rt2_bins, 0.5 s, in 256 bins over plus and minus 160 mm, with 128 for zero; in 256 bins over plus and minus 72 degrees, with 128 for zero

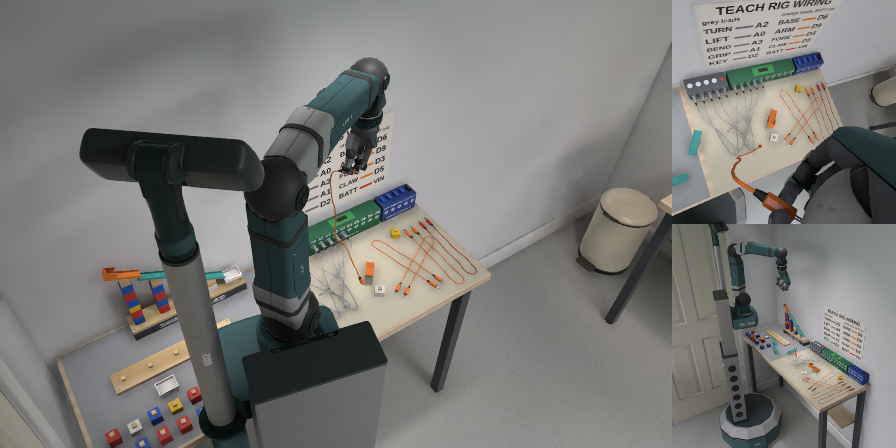R 285 -206 605, -40 45 -80, 53 -60 -60, 0, tips 18 35 106, 19 56 108, 6 45 63. Base. Camera -613 160 1449, 66 -24 -71, -34 -94 1

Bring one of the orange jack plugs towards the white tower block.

0 84 116 125 128 128 110 255 128 128 128 128 128 128 128 128 128 128 128 128
